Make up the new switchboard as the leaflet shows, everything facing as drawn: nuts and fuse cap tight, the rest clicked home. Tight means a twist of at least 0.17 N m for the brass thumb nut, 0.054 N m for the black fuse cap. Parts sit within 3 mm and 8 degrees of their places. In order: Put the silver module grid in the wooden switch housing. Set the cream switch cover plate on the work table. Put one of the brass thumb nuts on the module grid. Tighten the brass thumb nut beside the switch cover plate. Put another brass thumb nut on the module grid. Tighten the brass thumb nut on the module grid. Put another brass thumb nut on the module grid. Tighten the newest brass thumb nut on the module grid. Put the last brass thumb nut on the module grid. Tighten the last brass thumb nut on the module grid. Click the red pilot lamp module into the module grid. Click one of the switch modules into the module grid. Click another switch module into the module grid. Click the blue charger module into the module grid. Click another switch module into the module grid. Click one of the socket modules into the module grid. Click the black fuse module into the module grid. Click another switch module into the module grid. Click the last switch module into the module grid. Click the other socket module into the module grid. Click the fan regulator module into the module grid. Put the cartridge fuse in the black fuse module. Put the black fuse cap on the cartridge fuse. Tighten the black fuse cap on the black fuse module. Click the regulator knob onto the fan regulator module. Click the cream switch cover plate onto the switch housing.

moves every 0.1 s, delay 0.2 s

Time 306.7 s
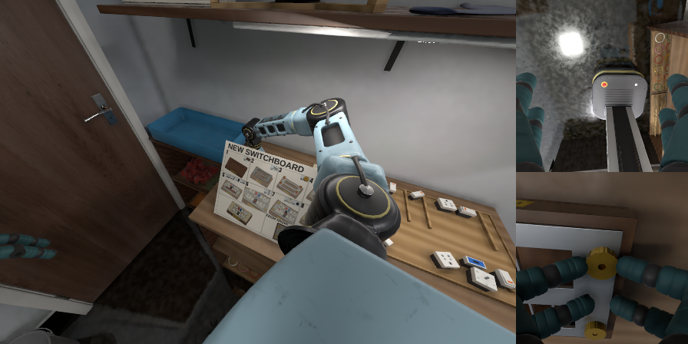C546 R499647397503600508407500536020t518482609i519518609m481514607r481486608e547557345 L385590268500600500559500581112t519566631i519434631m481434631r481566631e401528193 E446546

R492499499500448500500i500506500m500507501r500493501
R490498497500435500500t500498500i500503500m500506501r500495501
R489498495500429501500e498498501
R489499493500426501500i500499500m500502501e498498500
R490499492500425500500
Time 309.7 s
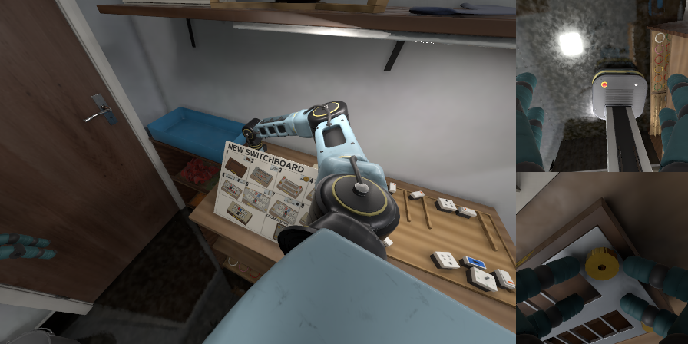C546 R502647395508600504447500585031t518476609i519523609m481523609r481477609e548559345 L385590268500600500559500581112t519566631i519434631m481434631r481566631e401528192 E446546

hold
R501499499500499500500
hold
hold
hold
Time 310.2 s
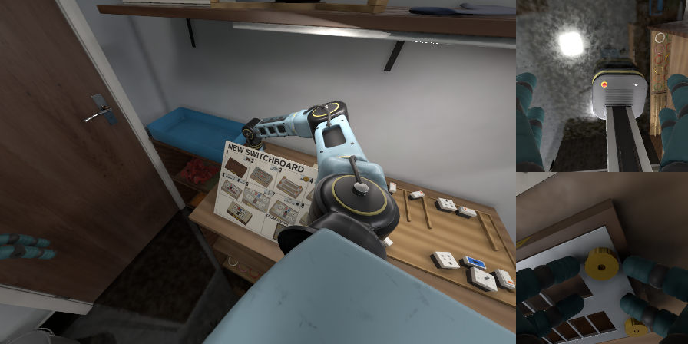C546 R501647396507600505435501576031t518476609i519523609m481523609r481477609e548559345 L385590268500600500559500581112t519566631i519434631m481434631r481566631e401528192 E446546

R500499498500502500500t500505500i500495500m500495500r500505500
R500499498500503500500
R500499498500504500500t500505500i500495500m500495500
R501499498501506500500i500498500
R502499497501515500500t500502498i500496497m500497498r500503498
R503499495501526500500t500504497i500493495m500494496r500506496
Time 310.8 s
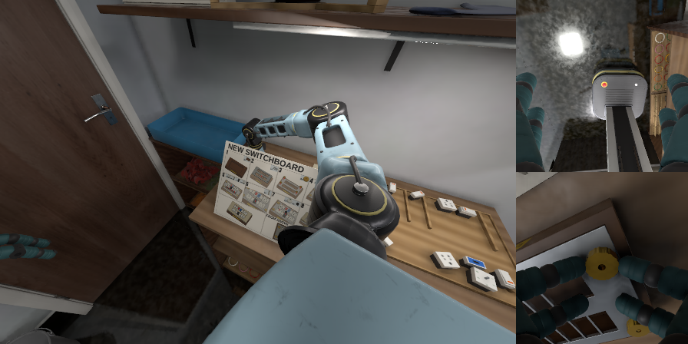C546 R501647396507600505438501578022t518481609i519519609m481519609r481481609e548559345 L385590268500600500559500581112t519566631i519434631m481434631r481566631e401528192 E446546

R503499492500543500500t500506495i500490493m500492494r500508494
R503498489500558500500i500491495r500507496
R501498487500569500500t500507497i500491496m500495498r500505498
R499498486500573500500
R497498486501575500500m500499501r500501501
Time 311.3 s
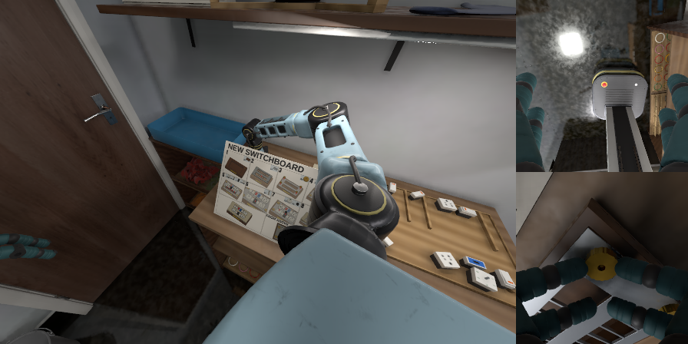C546 R503647393509600501482500598018t518482608i519517608m481511604r481489604e548559344 L385590268500600500559500581112t519566631i519434631m481434631r481566631e401528192 E446546

R495498487500575500500t500505498i500492496e496498502
R493498489500575500500t500504498i500493496m500502502r500498502
R491498491500575500500t500503498i500495497m500503502r500497502
R490499493500575500500t500502499i500496498m500504503r500496503
R489499495500575500500i500497498m500504502r500496502
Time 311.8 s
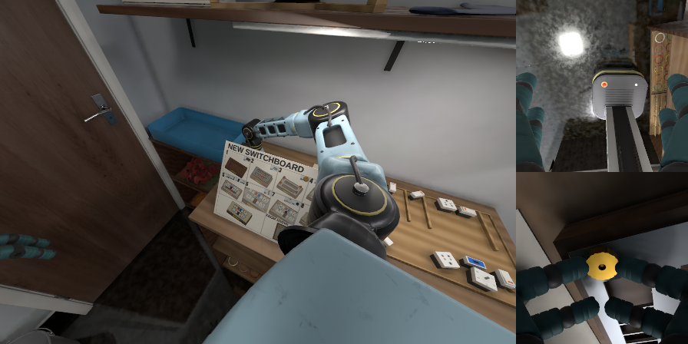C546 R501647389506600493575500567018t518483609i519517609m481510605r481490605e548559345 L385590268500600500559500581112t519566631i519434631m481434631r481566631e401528192 E446546

R488499498500575500500i500497499
R488499500500575499500
R489499502500575499500i500496498
R490499504500575500500t500503498i500495497m500499499r500501499e497497501
R491499507501575500500i500494497
